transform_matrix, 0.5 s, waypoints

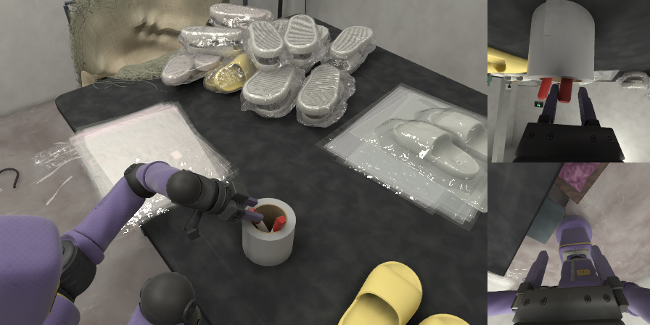R 394 15 135, 0 0 -100, 0 -100 0, 68. L 463 325 119, 69 33 -64, -39 92 6, 31. Camera 518 -190 744, -11 72 -69, 99 13 -1
right matrix: 1.000 0.001 -0.003 0.394 0.001 -1.000 -0.004 0.015 -0.003 0.004 -1.000 0.135; gripper: 0.068
left matrix: -0.608 -0.390 0.691 0.463 -0.212 0.919 0.332 0.325 -0.765 0.055 -0.642 0.119; gripper: 0.031

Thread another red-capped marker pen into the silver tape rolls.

right matrix: 1.000 0.001 -0.003 0.393 0.001 -1.000 -0.004 0.015 -0.003 0.004 -1.000 0.135
left matrix: -0.609 -0.390 0.691 0.451 -0.213 0.919 0.332 0.320 -0.764 0.055 -0.643 0.135
